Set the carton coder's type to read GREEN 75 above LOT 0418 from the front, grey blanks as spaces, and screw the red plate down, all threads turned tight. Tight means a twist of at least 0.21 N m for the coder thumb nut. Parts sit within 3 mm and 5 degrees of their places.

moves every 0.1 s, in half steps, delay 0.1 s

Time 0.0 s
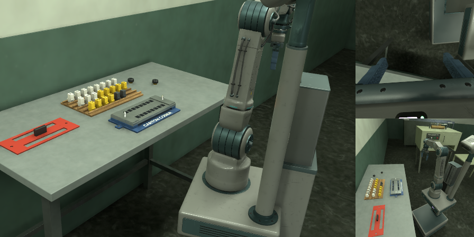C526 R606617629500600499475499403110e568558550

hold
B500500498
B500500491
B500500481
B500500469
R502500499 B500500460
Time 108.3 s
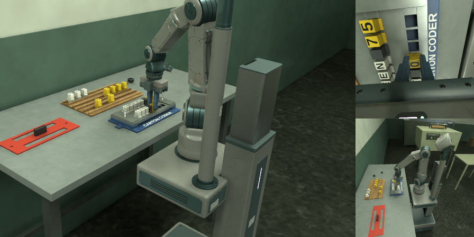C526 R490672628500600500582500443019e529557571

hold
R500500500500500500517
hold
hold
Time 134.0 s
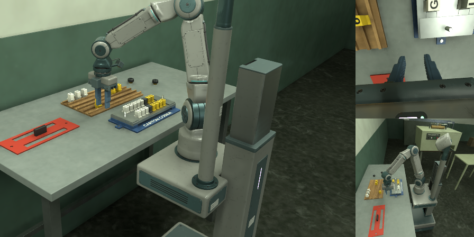C526 R440663603501600500583500444036e517562605

R406500442
R406500440
R408502439
R408502439498498501500
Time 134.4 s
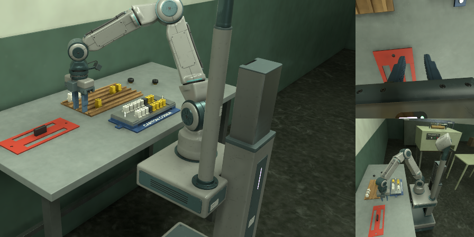C526 R421663591500600500583500444036e500569611

R408500441
R409502443e414552487
R416508445501500502500e420552479
R431520458e433548480
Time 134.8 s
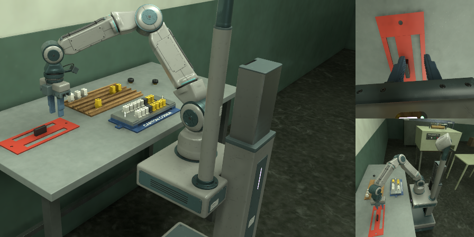C526 R403663579501600500583499445036e481579609

R451528469
R473528482
R488522493501498502500
R498512499
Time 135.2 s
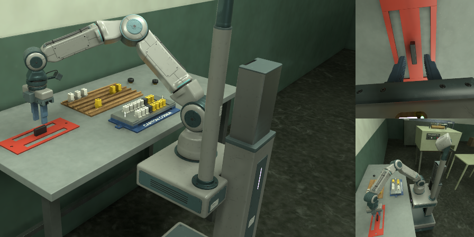C526 R392668572500600500583500445036e470588605

hold
hold
hold
R501526504500500500494
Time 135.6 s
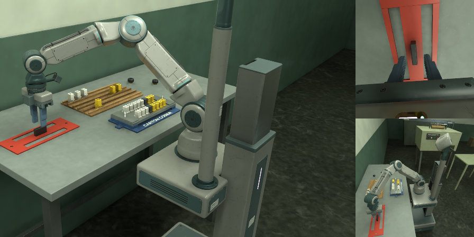C526 R391670572500600500584500445036e470588605

R502550506
R501552504
R501532502
R502516499
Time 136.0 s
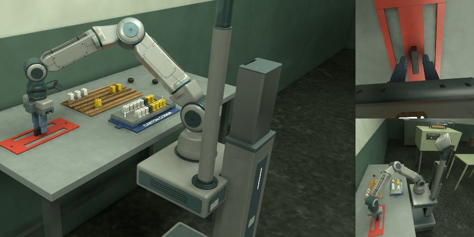C526 R391678572500600500584500446030e468590606

R500506500
hold
R500498500500500500470
hold
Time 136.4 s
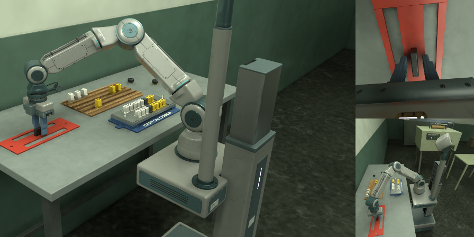C526 R391679572500600500584500445030e468591606

hold
hold
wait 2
R500480500
R500460500
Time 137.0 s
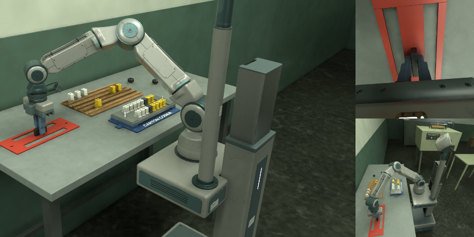C526 R391679572500600500584500445012e468591606

R500432500
R507416504
R532418521
R562432540e570448523
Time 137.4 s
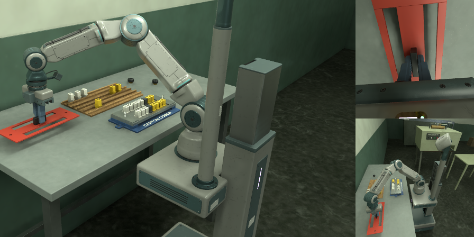C526 R392666573500600500584500446012e471587605

R584460555
R594482560
R600496561499502498500
R601498563
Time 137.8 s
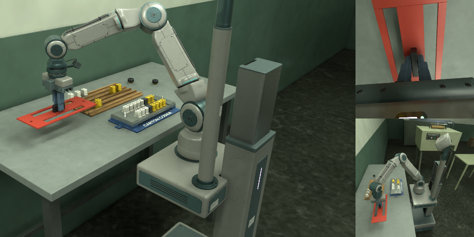C526 R409659584499600500584501445012e487576610

R601498565
R601498563
R601496563
R599496563e588464459
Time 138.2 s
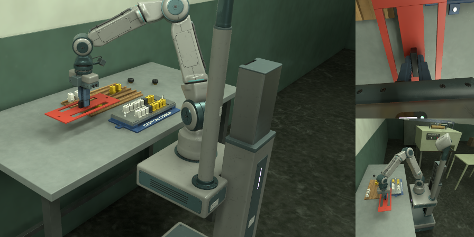C526 R430659597500600500583500445012e507566609

R599498563
R599498563
R601498563
R599496563
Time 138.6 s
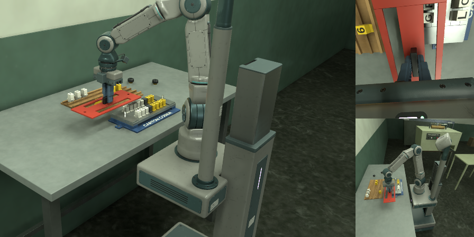C526 R450659609500600500584500445012e524559596

R599496565502500499500
R599496563
R591500555
R577504548
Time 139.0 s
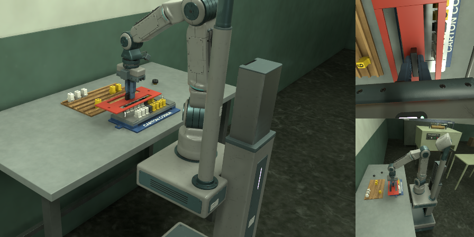C526 R470659622500600500583500445012e527557573

R559510538
R544516528
R525518516
R510516508
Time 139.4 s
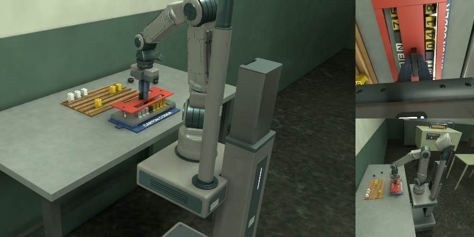C526 R481662629500600500584500445012e528557570

hold
hold
hold
R500500500500502500500
R502502499500504500500
